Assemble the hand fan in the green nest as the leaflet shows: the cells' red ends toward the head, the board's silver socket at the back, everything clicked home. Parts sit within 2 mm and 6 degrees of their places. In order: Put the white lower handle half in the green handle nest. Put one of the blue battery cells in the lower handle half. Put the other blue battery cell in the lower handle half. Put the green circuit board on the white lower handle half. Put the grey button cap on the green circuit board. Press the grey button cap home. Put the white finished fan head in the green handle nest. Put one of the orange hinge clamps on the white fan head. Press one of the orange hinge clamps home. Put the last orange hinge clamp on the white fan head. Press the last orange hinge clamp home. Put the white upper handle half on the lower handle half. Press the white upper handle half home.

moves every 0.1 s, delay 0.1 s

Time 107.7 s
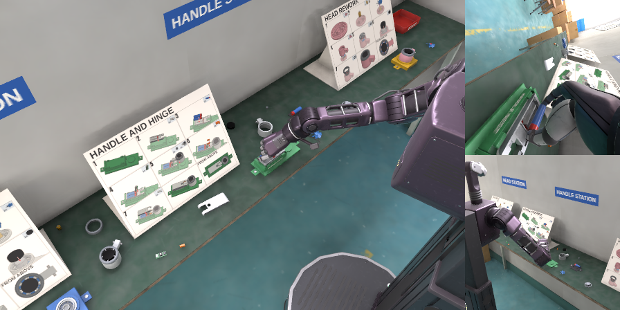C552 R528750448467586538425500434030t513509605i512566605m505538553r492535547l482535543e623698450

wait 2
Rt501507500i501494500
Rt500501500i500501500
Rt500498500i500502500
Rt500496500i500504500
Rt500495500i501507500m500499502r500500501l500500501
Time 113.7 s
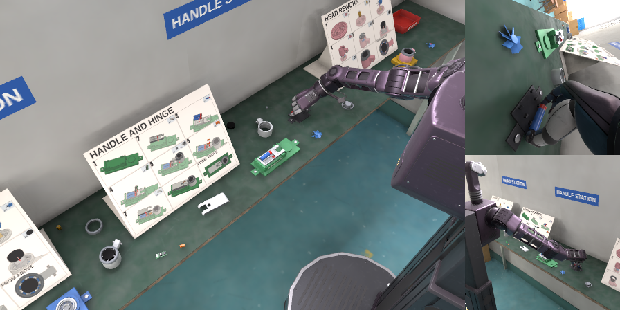C552 R561758509466587537426500433031t513509605i512570605m505537562r492534556l482533550e624686463

Rt500503500
Rt500504500
Rt500502500i500496500
Rt500506500i501491500m500500499r500500498l500500499
Rt500510499i501486499m500500497l500500498
R500496499500501500500r500500497
R500490499t500511498i501486498m500500497l500500498
R500486499498503500500t501512498m500500497r500500498l501500498
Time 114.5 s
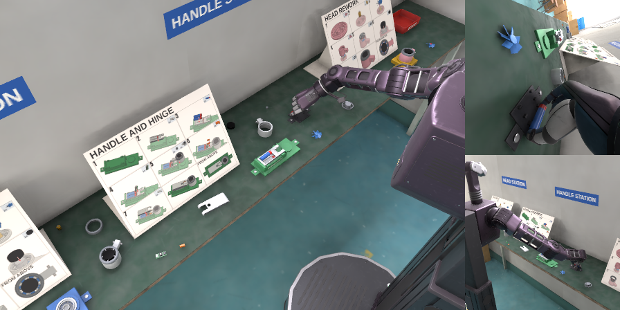C552 R561757509467587537425500433029t512510605i512568605m505537559r492534553l482533548e626686463

R500486499496506500500t501513498r500500498
R499486499494511499500m500500497r500500498l500500498
R499485499492514499500
R499483500490516499500m500500498r500500498l500500498e514489507
R499483499489517499500m500500498r500500498
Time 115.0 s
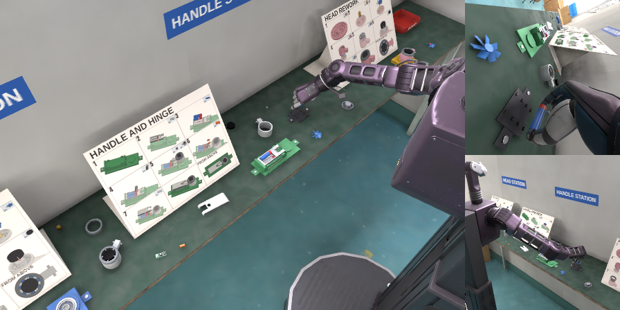C552 R561750509474591533415495448029t513511604i512567605m505537555r492534550l482533545e632683465

R499482500489517499500
R499482500489517499500m500501498r499501498l500501499
R499482500489518499500
R500484500489518500500
R501486501489518501500
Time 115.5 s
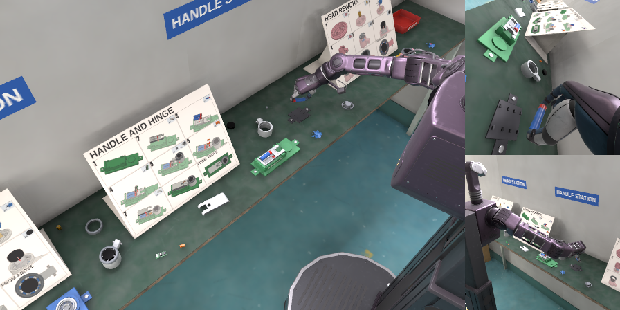C552 R561742509484596522403490476029t513511604i512567605m505538553r491535548l482534544e637677469

R502490501489518502500
R502493501489518503500r500501499l500501499
R503496501489518504500
R504497501490517504500
R505497501490517504500
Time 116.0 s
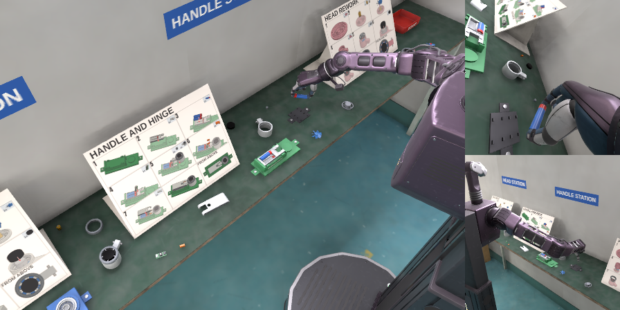C552 R562739509484598508402483508029t513511604i512567605m505538553r491536547l482535543e641674469

R505497502490518505500
R504497501491518506500e509494501
R505498501492518507500e510494500
R505497501493517509500e511494500
R505498500494517510500e511495499
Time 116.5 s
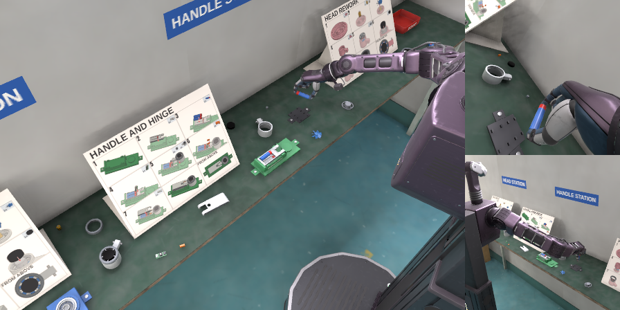C552 R564738510475597499411477539029t513511604i512567605m505538553r491536547l482535543e646672470

R505498501496518510500e510493500
R504498499496517510500e511501495
R501497497496515511500e513517486
R502498497495515511500
R504498500496517510500
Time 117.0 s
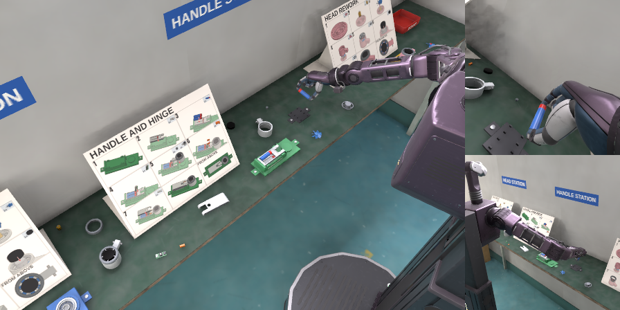C552 R565737511459591501429467563029t513511604i512567605m505538553r491536547l482535543e651676465

R506498501496518510500
R507498501496518510500
R506498501496518511500
R505498501496518511500
R505499501496518511500
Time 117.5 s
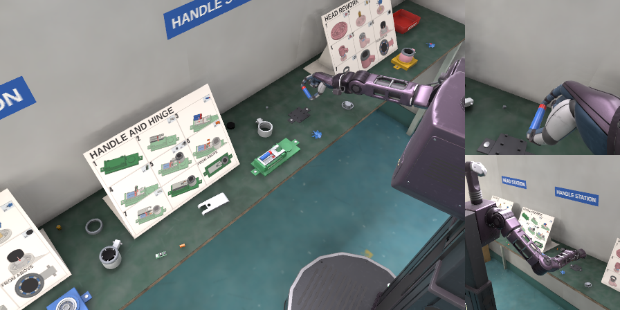C552 R568736512445583508457463582029t513511604i512567605m505538553r491536547l482535543e652695447

R504499500496517511500
R504499500496517510500
R503499500496516509500
R502499500497514508500
R501499499498510506500
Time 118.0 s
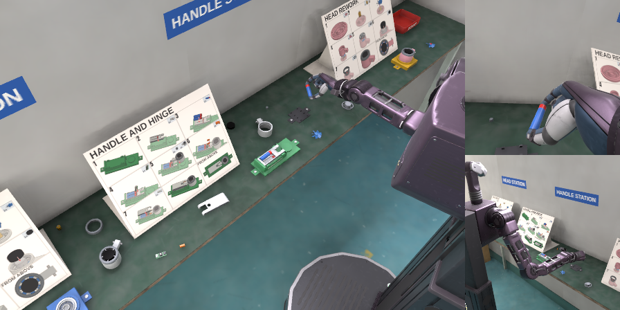C552 R570736513436574519486465593029t513511604i512567605m505538553r491536547l482535543e643707431

R501499499499507504500
hold
hold
hold
hold
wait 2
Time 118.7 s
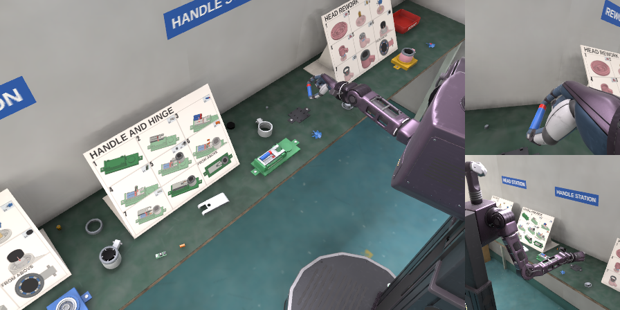C552 R570735513435572522493465594029t513511604i512567605m505538553r491536547l482535543e640709427

R498499499
hold
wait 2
B500501500
B501505497
B503512493
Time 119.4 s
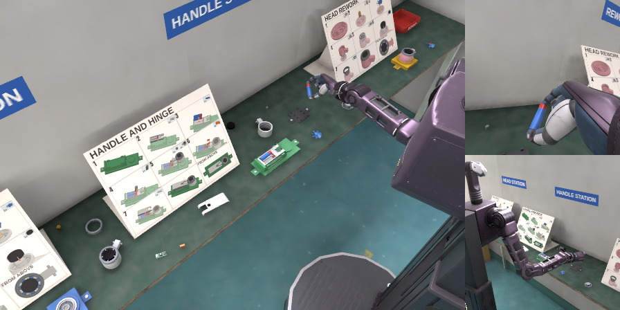C552 R570735512435572522493465594029t513511604i512567605m505538553r491536547l482535543e639709426

B505520489
R498499498 B506528485
B507536481
B509543478
B511548475
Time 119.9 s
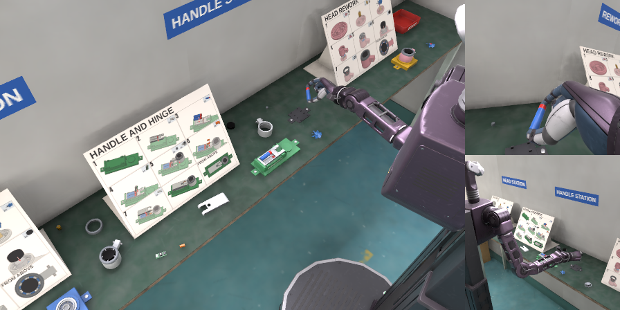C552 R568735505436572525498465594029t513511604i512567605m505538553r491536547l482535543e632709414

B513554471
B515560468
B516564466
B516567464
B516570462
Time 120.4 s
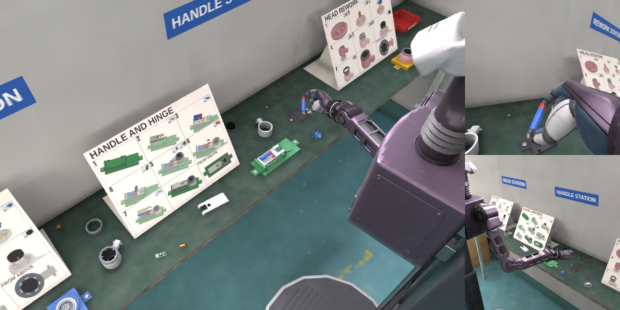C552 R561735489439572532508465593029t513511604i512567605m505538553r491536547l482535543e614709391

B517572461
B518572461
B518573461
B518572461
B517571462
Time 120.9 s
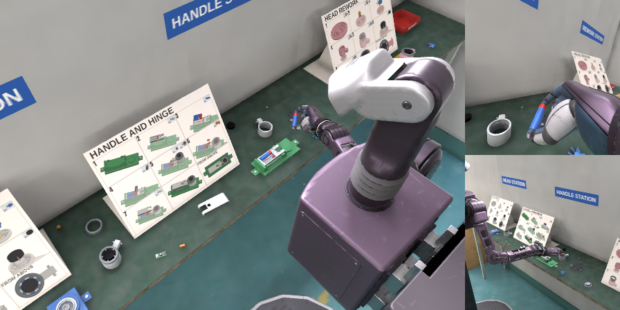C552 R551735471444572541521465591029t513511604i512567605m505538553r491536547l482535543e589709366

B517569463
B515565466
B514560468
B513555470
B512550473
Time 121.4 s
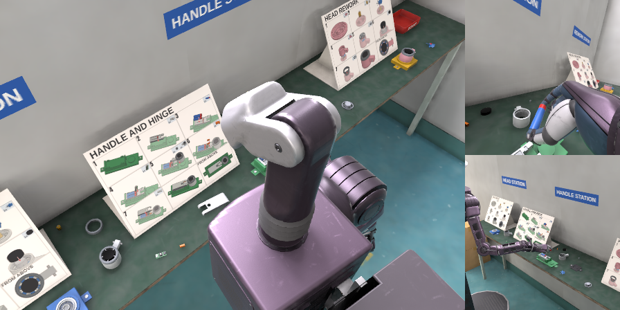C552 R539735456450572547533465588029t513511604i512567605m505538553r491536547l482535543e565709347

B510544476
B508536481
B507530484
B505522488
B503514492
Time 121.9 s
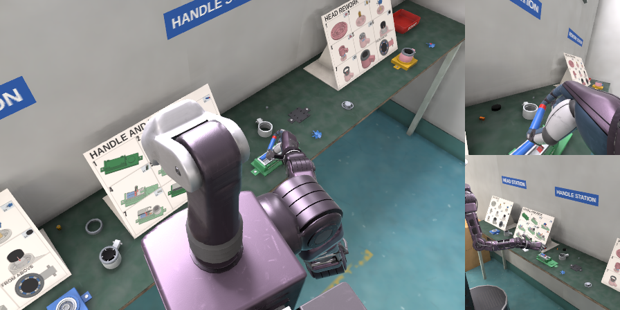C552 R532735447453572551539465585029t513511604i512567605m505538553r491536547l482535543e551709338

B501506497
hold
hold
hold
hold
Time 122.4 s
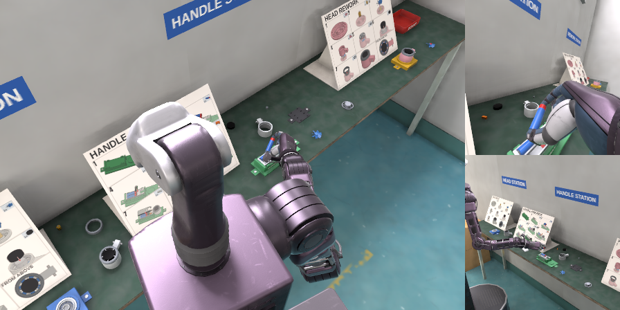C552 R531735447454572551540465585029t513511604i512567605m505538553r491536547l482535543e549709338

R498500499498502500500
R499501499496505500500
R499503499493508500500
R500504498490511501500e474506503
R499505498488513501500e475504506
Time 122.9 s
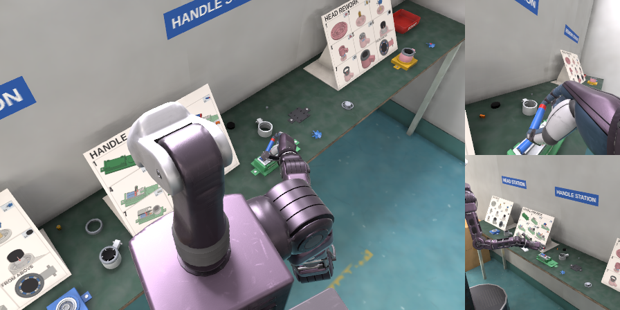C552 R531736446457575550546471584029t513511604i512567605m505538553r491536547l482535543e542711338

R500505498487514501500e478502508
R500505498486515502500e482501510
R500506498486515503500e487500512
R499509499488514503500e492498512
R499512499490512503500e497497511
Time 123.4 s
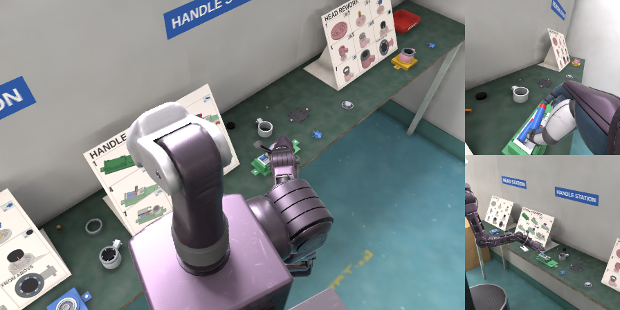C552 R531739445465584541566491575029t513511604i512567605m505538553r491536547l482535543e534711342

R499515499493509503500e500498508
R499514500495506502500e501499506
R500509500
hold
hold
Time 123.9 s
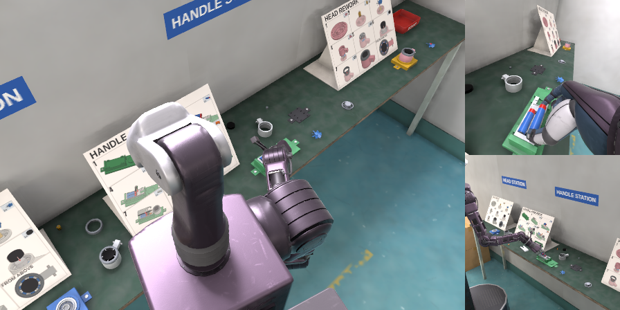C552 R531746445467587537574500567029t513511604i512567605m505538553r491536547l482535543e534711345

R499499499
hold
hold
hold
R500500499
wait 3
R499505501501500499500e506498501
R499511502e509498502
R500515501501500499500e508498502
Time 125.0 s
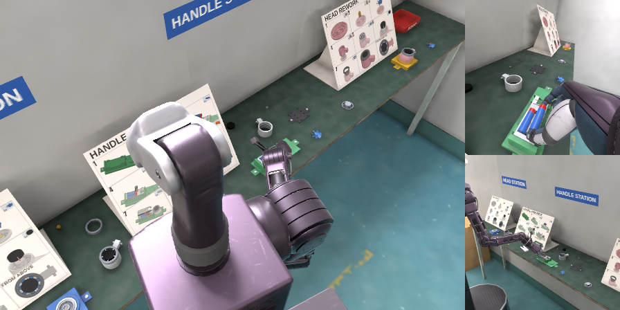C552 R531748445467587538574499567029t513511604i512567605m505538553r491536547l482535543e535710345

R500513500
hold
R498504499
Rt498512499r500501500
hold
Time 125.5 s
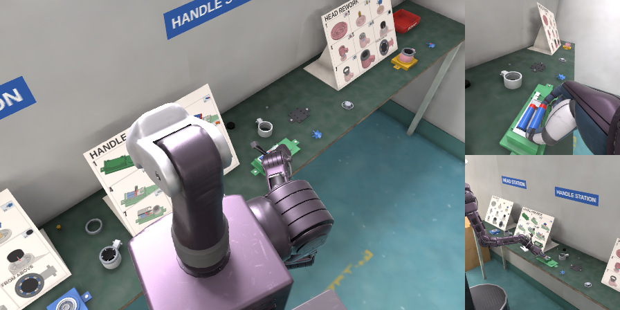C552 R532750446467586538574498567029t514511604i512568605m505538553r491536547l482535543e536710345

hold
R498500500
R498497500
R498496500500500499500
R499496499
hold
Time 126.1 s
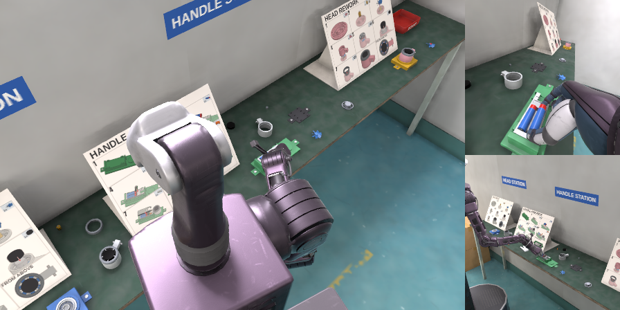C552 R531749446468587538574498567029t512511604i512568605m505538553r492536547l482535543e536710345

hold
hold
R499501500
R498502500499501501500
R498504500
R499504499
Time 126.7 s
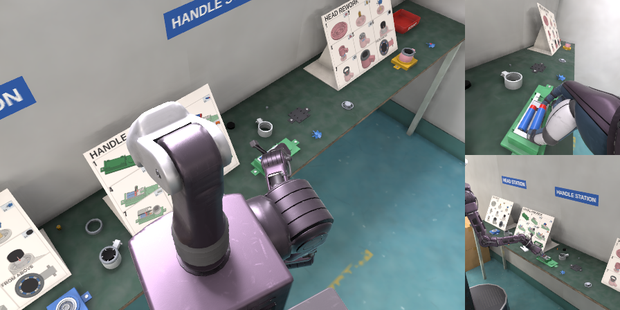C552 R531750446467587538574499567029t512511604i512568605m505538553r492536547l482535543e536710346

R499504499
hold
R499503500
hold
hold
R499500500
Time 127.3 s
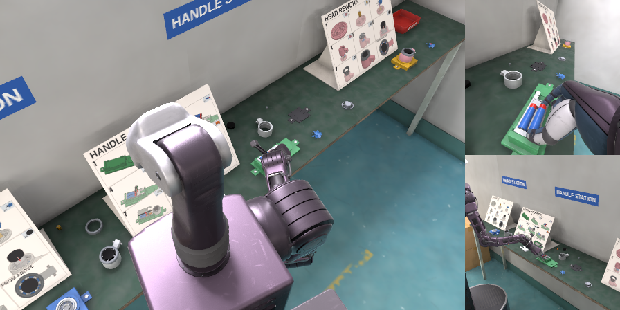C552 R531750446467587538574500567029t513511604i512568605m505538553r492536547l482535543e536710346

R499497500
R499495500
hold
hold
hold
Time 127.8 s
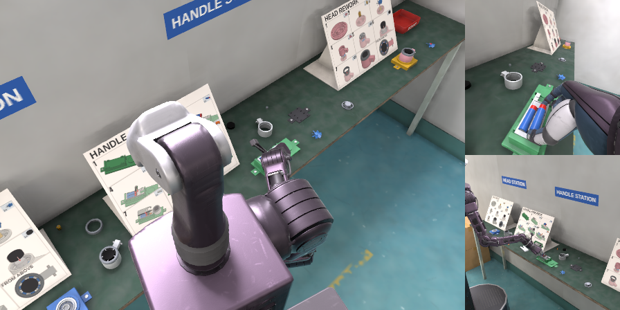C552 R531749446467587537574499567029t512511604i512568605m505538553r492536547l482535543e536710346

hold
R499500499500501501500
R499501499499501501500
R499503499
R499505499
hold
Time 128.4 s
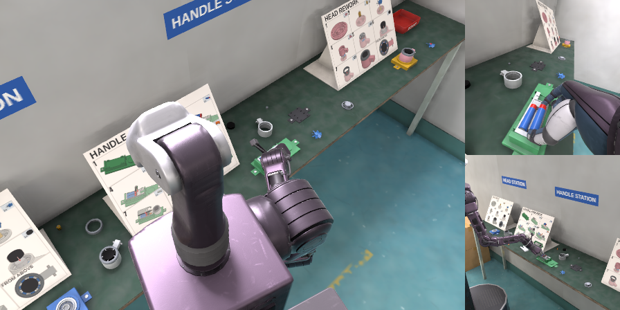C552 R531750446467587537575501566029t512511604i512568605m505538553r492536547l482535543e535710346

Rt502513499
hold
hold
Rt500506500i501494500
Rt499500500i500499500
Rt499498500i500502500
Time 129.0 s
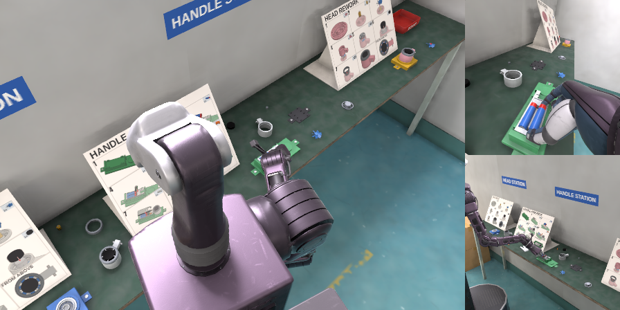C552 R531750445467587537575501566030t513510605i512568605m505538553r492536547l482535543e535710346

Rt499496500i500504500
Rt499494500i500505500m500499502r500500501l500500501
Ri500504500m500499506r500500503l501498503
Rt500495499i500502500m500498506r500499504l500499503
Rm500499506r500498506l501498504
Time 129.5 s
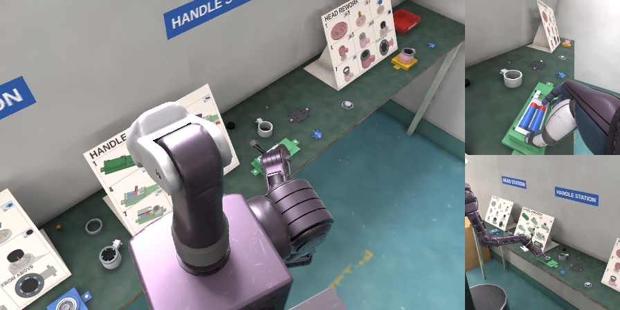C552 R531750445467587537575501566037t513505605i512574605m505536558r492536550l482534545e535710346

R500496500m500500504l500499504
R500488500t500501500m500501503
R500482500r500500502
R499480499l500500501
R499484499
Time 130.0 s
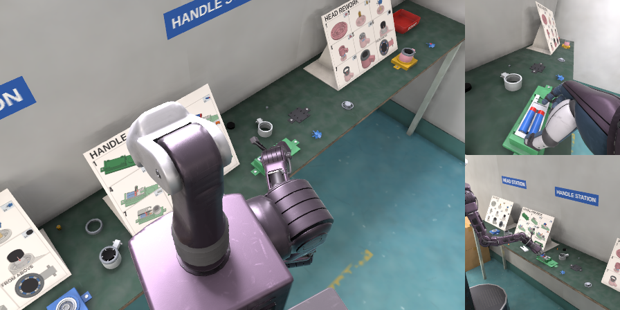C552 R531745445467587537575501566038t513504604i512574605m505537562r492534555l482533549e536710346

hold
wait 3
Rt500499500i500502500
Rt500494501i500507501
Rt500489500i500512499
Rt500487499i500512498
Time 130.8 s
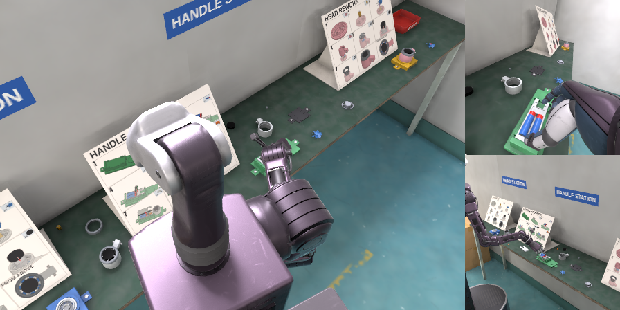C552 R531743445467587537575501566044t513501605i512579606m505537562r492534555l482533550e536710346

hold
Rt500495499
hold
Ri501500500
R499498500t500505501i500494501
R499494499501497501500t500510499i500486495
R497489496501494502500t500511495i500484489
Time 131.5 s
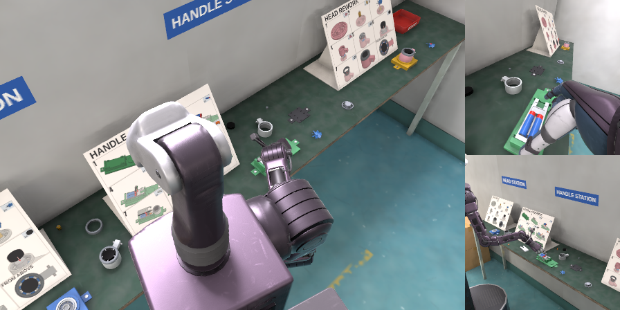C552 R531743445467587537575501566056t513492604i512585605m505537562r492534555l482533550e536710346

R491490490501489502500t500513489i501487487
R485493485501485501500t500511488i501492492
R481496481501482502500t500510491i500497497
R479497480500480502500t500504495i500497499r500499500
R478497479500479502500t500503498
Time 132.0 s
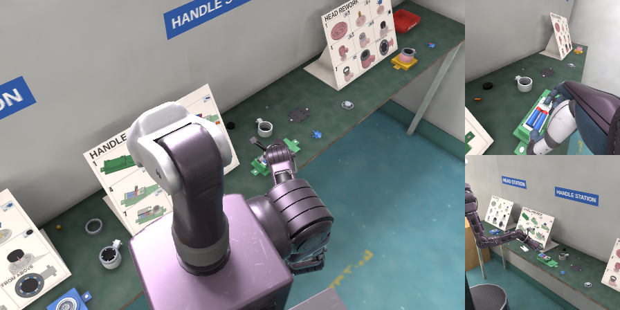C552 R525739439457585530559502581028t513511591i513567592m505537562r492534555l482533550e545710340

R477497479500478502500e529493491
R477497478501478503500e529491493
R478498478500478503500e528490495
R478498478500479503500e525490498
R477497479500479502500
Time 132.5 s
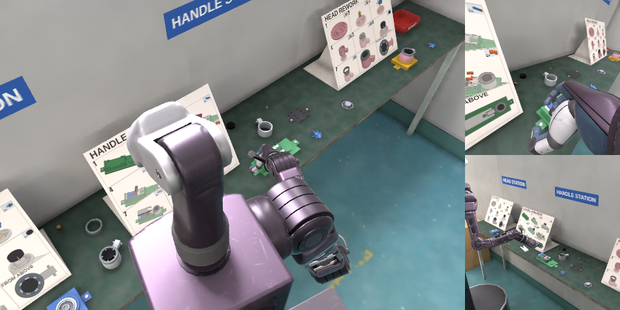C552 R514738429446583513527503596026t513513590i513565591m505537562r492533555l482533550e557706337

R477497479501479502500
R477497480501479503500
R477497479500479503500
R477497479500479502500
R477497479500479502500
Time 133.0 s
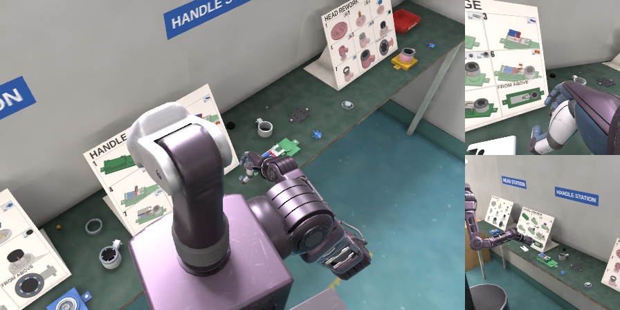C552 R503737418442581494493502600026t513513590i513565591m505537562r492533555l482533550e566701339

R477497479500478502500
R477497480500479503500
R476497480501479502500
R476498480502479502500
R476498479503479500500
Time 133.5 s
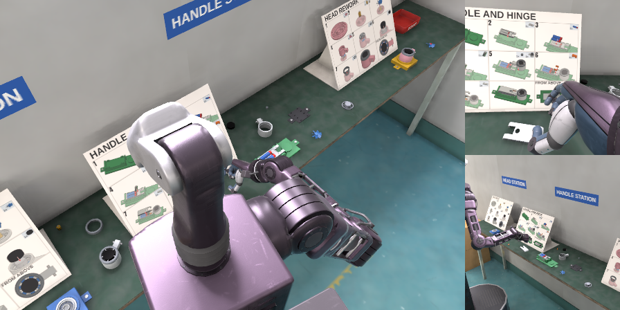C552 R493736407445580475459500591026t513513590i513565591m505537562r492533555l482533550e569697346

R477499479504480499500
R476500479506480498500
R477501479507480497500
R476501479508480497500
R477502479509481496500
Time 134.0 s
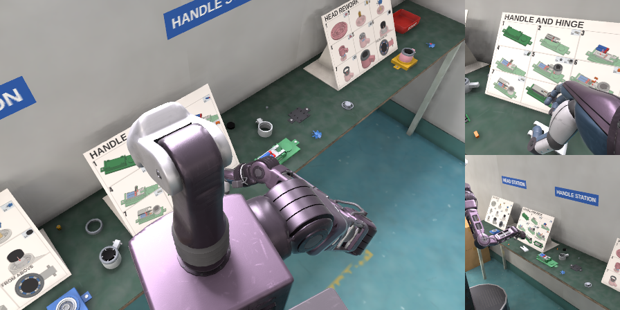C552 R482736397457584466431495572026t513513590i513565591m505537562r492533555l482533550e566697351

R477502479509482496500
R477502479509481496500
R477501479508481497500
R477502479508481497500
R477502479509482496500
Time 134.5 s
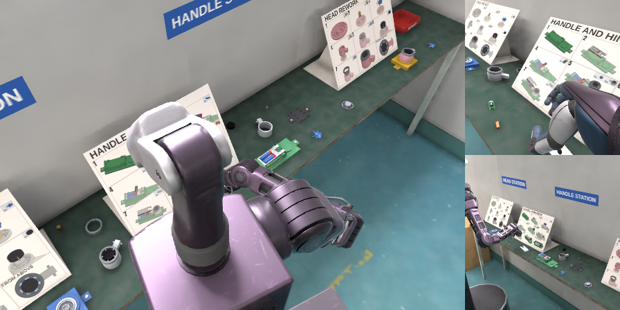C552 R472737387473591468412490546026t513513590i513565591m505537562r492533555l482533550e560699355

R477501478509481496500
R478501478509481496500
R478502478508481497500
R477502479508482497500
R477502479509482496500
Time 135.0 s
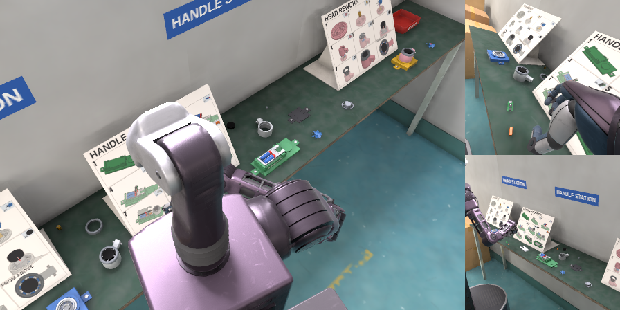C552 R462738377487596475402491515026t513513590i513565591m505537562r492533555l482533550e550701360

R478502478509481496500
R478502478509481496500
R478503478508482497500
R481507482508483497500
R486514485508485498500
